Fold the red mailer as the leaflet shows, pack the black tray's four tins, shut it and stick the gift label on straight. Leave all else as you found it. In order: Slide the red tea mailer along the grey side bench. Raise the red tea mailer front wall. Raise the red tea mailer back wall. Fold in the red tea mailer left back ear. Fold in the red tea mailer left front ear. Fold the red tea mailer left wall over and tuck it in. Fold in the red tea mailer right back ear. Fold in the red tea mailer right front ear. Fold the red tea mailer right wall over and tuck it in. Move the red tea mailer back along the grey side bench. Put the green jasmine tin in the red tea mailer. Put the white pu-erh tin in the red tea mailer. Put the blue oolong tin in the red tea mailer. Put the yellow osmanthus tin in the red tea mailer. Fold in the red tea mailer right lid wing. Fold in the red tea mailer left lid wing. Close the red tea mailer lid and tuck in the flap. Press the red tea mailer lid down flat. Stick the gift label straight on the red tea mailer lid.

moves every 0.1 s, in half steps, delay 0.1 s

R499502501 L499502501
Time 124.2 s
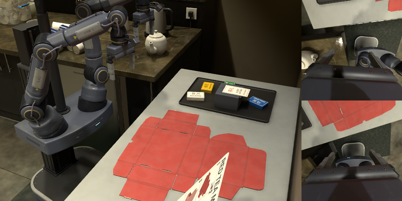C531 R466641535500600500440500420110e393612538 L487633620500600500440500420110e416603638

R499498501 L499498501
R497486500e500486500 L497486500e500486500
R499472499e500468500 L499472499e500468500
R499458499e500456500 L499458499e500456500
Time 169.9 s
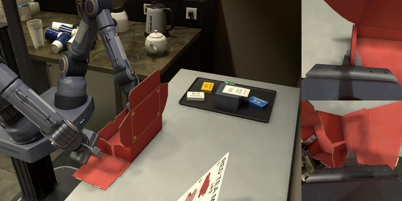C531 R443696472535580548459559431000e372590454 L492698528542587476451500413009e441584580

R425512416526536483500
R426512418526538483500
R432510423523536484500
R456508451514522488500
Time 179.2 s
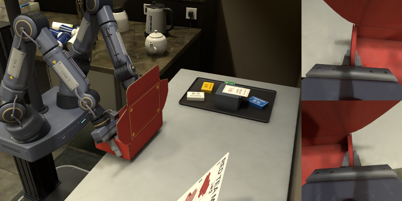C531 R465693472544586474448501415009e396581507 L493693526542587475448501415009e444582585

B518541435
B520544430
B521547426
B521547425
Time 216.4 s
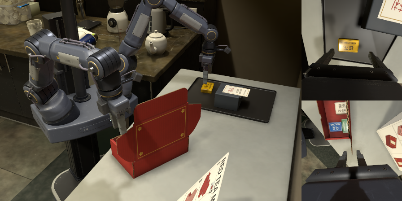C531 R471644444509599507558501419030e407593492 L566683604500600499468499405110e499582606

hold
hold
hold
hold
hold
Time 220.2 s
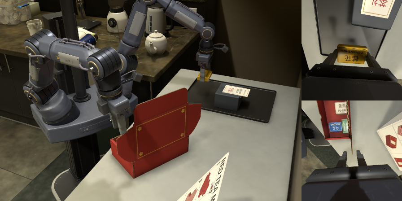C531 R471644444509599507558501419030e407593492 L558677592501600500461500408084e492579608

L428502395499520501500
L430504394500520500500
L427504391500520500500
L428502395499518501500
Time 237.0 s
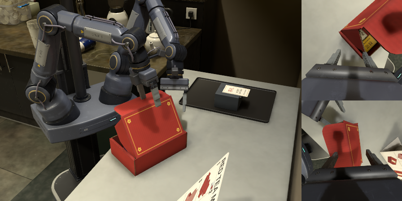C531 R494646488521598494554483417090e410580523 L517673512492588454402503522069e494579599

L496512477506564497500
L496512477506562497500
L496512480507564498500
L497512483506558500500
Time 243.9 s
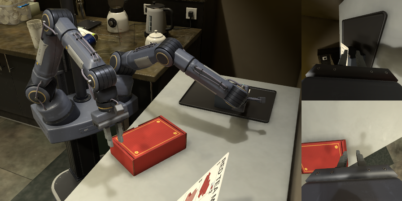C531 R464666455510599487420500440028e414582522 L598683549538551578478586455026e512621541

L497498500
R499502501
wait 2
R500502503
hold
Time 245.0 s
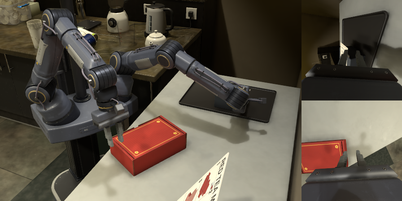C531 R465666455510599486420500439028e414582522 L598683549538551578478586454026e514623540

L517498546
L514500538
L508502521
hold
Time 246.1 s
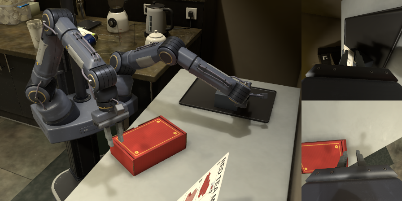C531 R465666455510599486420500439028e414582522 L601683557537551578478586454014e516621544

L497510500
hold
L496508499
L494480495497498500500
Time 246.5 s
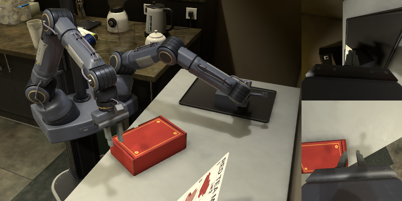C531 R465666455511599486420500439028e414582522 L602681558538549579478587456000e515621543

L493446490
R497500500 L491420486
L493420490
L494452497
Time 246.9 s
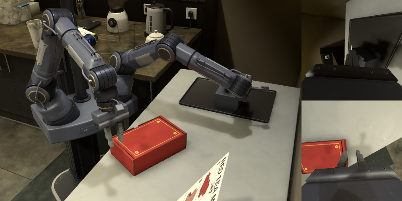C531 R465666455510599486420500439028e414582522 L601672556538550578478587455000e514616545

L497482500
hold
hold
L467490486473480502500
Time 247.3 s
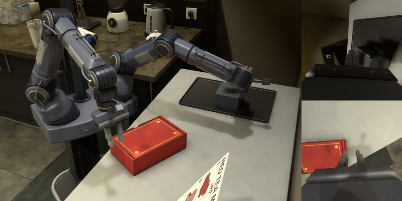C531 R465666455510599486420500439028e414582522 L600665555537550578479587455000e513614546

L435480470446462505500
L421472462434454507500
L418476459432452508500
L418476459435450508500
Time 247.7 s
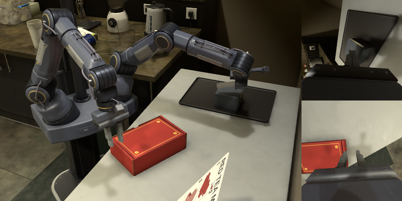C531 R465666455510599486420500439028e414582522 L590662550520573565489568427000e512607552

L414476458435448505500
L409476457439446498500
L402478453443442494500
L395480449450436489500
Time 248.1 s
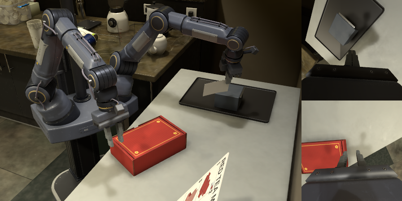C531 R465666455510599486420500439028e414582522 L573657541500596529520528406000e506593565

L392484449460434484500
L388488447470430486500
L386494446477426492500
L389500446490426505500
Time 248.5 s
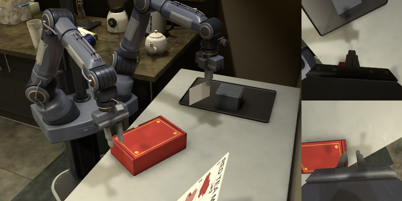C531 R465666455510599486420500439028e414582522 L550653530504600499564497423000e491579582

L386506446499426516500
L389514446505428527500
L392518449508430535500
L396522450506434546500
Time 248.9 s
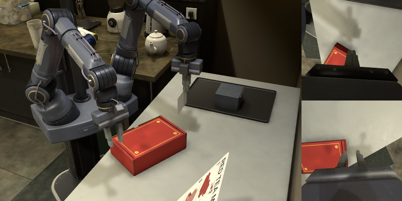C531 R465666455510599486420500439028e414582522 L526654518497600497594502467000e484577581

L399524453499438554500
L406526457492442558500
L414526458485448560500
L415528459481448564500
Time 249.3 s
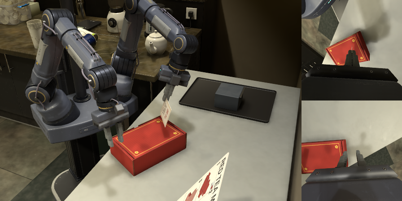C531 R465666455511599486420500439028e414582522 L505658508464593490592537510000e484579574

L421530462480450563500
L431534466481456556500
L440542471482460549500
L463556482487474532500
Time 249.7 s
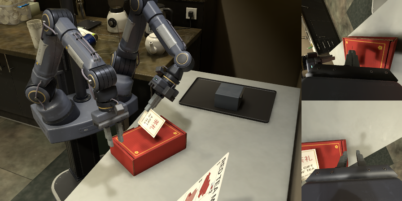C531 R465666455511599486420500439028e414582522 L488665499436566461559575530000e489580574

L480570492492486517500
L491566497496494507500
L497552500
L500528500
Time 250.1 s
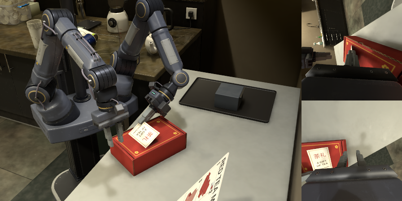C531 R465666455511599486420500439028e414582522 L483677496432553449542585532000e495586567

hold
L499502501
hold
R503504506
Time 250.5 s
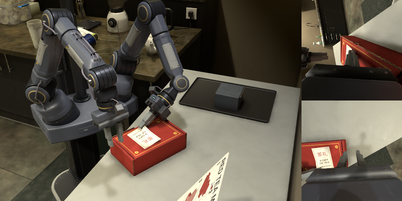C531 R465666455511599486420500439028e414582522 L483681496433553448542585532000e496587565

R529512524
R558522546
R573528557
R573528560
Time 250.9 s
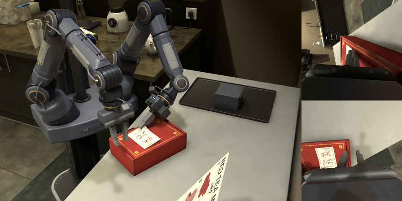C531 R471668460511599487420500439028e417584524 L483681496433553448542585532000e496587565

R573528560500502500500e548524534
R570530557
R557536545
R541542532
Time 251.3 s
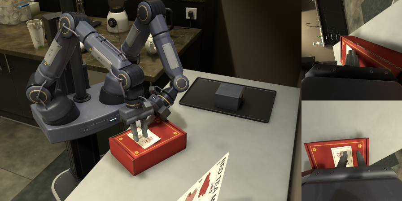C531 R486674472510599486420500440028e427589530 L483681496433553448542585532000e496587565

R519540518
R506534508 L499500501500500500510
R499520501 L499498501500500500509
L499496501500500500514
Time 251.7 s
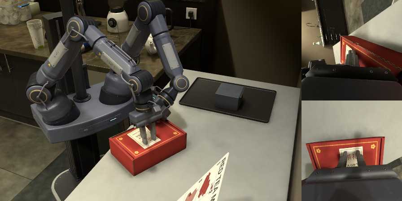C531 R492682476510599486420500440028e432593531 L483681496433553448542585532000e496587565

L499496501
L500494503
L504496507
L513498512
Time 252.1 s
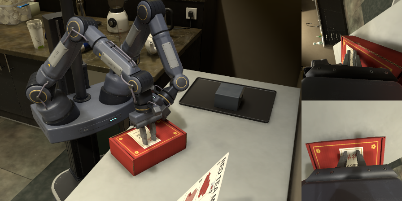C531 R492682476510599486420500440028e432593531 L483680496433553448542585532008e496587565

L522500518
R497506500 L529498524
R494498503 L541490532e503494517
R490488510 L549480538
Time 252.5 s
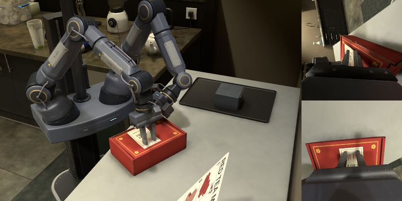C531 R492682476510599486420500440028e432593531 L487679500433553448542585532014e497586567

R477486528 L550472541
R466494542 L550472541
R472508536 L548470539
R486516517 L548470539
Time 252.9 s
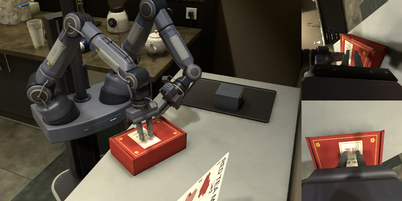C531 R488680481510599486420500440028e428589535 L498673508433553448542585532014e498585573

R496518504 L549470538
R499514501 L547474535
L526484522
R497508500
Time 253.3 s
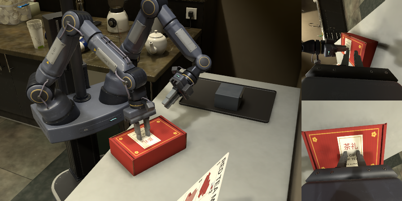C531 R487682483510598486420500440028e427588536 L509667516433553448542585532014e500584578

R496498504
R489488512
R477486531 L499500501
R465494544e470480538
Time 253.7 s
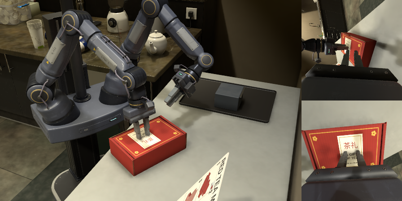C531 R486681484510599486420500440028e426588537 L510666517433553448542585532014e500584578

R472508536e483488530
R486518517e496498513
R496518504e503502500
R499514501e504502498
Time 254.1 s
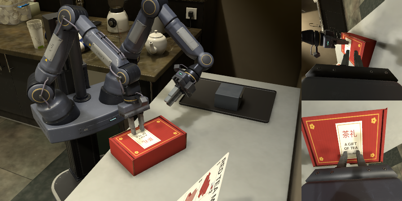C531 R481682491510598486420500440028e423585542 L510666517433553448542585532014e500584579

R499510501
hold
hold
hold
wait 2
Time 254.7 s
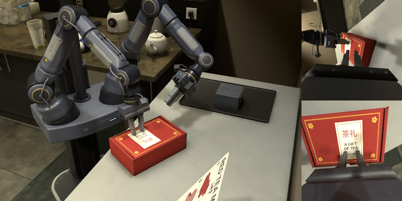C531 R481683491510598486420500440028e423585542 L510666517433553448542585532014e500584578

L499502499
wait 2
L500500500
hold
R497504500 L501498501
R494476500 L512482511
R487444496 L523464519
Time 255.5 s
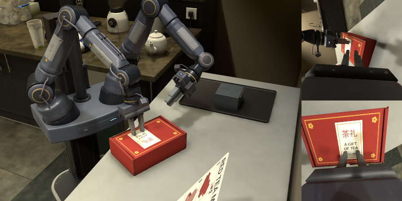C531 R481682491510599486420500440028e423585542 L510666517432553449542585532014e500584578

R460428482 L529454524
R432436467 L529454524
R415448459 L528456523
R409452457 L526458522
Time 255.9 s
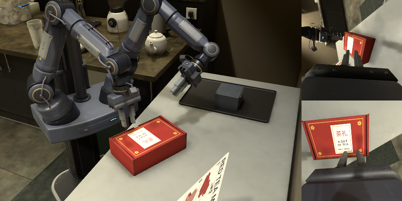C531 R471668486511598486420500440028e412579541 L517656522433553448542585532014e499583583

R406454457e422476487 L516476515
R405454455 L506492505
R406454457
R412458459
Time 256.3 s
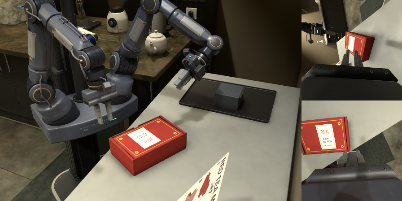C531 R451658477511598486420501440028e395574537 L520651524433553448542585532014e499582585

R442474474
hold
hold
hold
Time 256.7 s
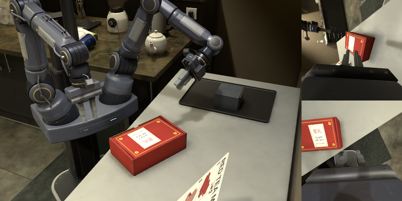C531 R442653472511599487420500440028e384573534 L520651524432553448542585532014e499582585

hold
hold
hold
hold
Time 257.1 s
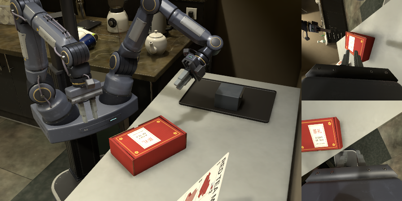C531 R442653472510599486420500440028e384573534 L520651524433553448542585532014e499582585

hold
hold
hold
hold
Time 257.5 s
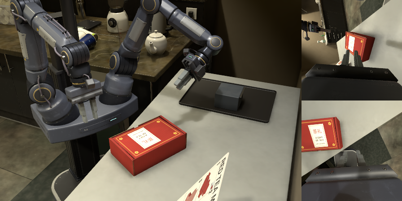C531 R442653472510599486420500440028e384573534 L520651524433553448542585532014e499582585

done
